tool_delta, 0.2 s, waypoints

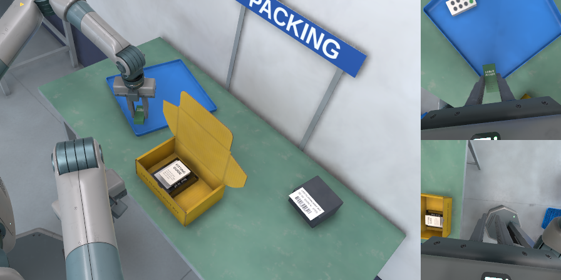R -148 768 343, 5 100 -5, -73 0 -69, 26. L -138 956 885, 6 99 10, 100 -6 -1, 34. Base. Camera 1827, 9 77 63, 99 -12 0

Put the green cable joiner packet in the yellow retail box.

R500500500 L444500465486494515498 B500500500
